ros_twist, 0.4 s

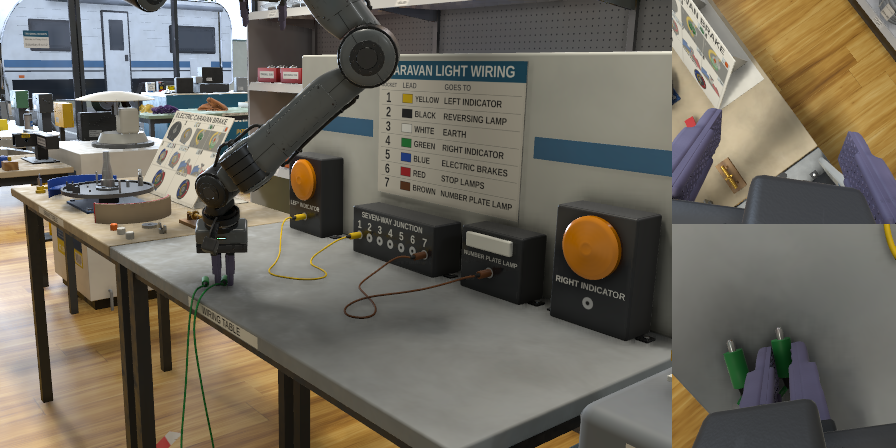R 148 -123 817, 28 17 -95, 51 -86 0, 13. L 777 151 1337, 46 22 -86, 28 -96 -10, 94. Base. Camera -988 -899 1229, 88 41 -22, 43 -90 1

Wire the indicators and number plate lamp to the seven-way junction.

right_twist: {linear: {x: 0.018, y: -0.017, z: 0.079}, angular: {x: -0.01, y: 0.00, z: -0.08}}
right_gripper: {position: 0.000}
left_twist: {linear: {x: 0.000, y: 0.000, z: 0.000}, angular: {x: 0.00, y: 0.00, z: 0.00}}
left_gripper: {position: 0.094}
cmd_vel: {linear: {x: 0.000, y: 0.000}, angular: {z: 0.000}}
